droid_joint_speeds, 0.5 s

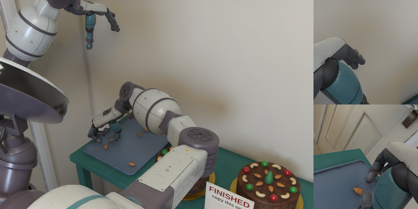R joints 109 3 -88 68 116 -68 -66, 674 284 875, -3 4 -100, -56 83 5, 10, tips 24 37 134, 26 80 136, 9 54 93. L joints 103 47 -27 101 56 -98 22, 790 344 1290, 22 -1 -98, -97 12 -22, 119, tips 22 14 152, 30 -130 154, 6 -130 154. Torso joints 405. Camera -131 -520 1726, 71 48 -52, 55 -84 -2

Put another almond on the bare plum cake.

[-0.04, 0.01, -0.01, 0.01, -0.03, 0.02, -0.01, 0.92, 0.000, 0.000, 0.000, 0.000, 0.000, 0.000, 0.000, 0.000, 0.000, 0.00, 0.00, 0.00, 0.00, 0.00, 0.00, 0.00, 0.00, 0.000, 0.000, 0.000, 0.000, 0.000, 0.000, 0.000, 0.000, 0.000, 0.000]
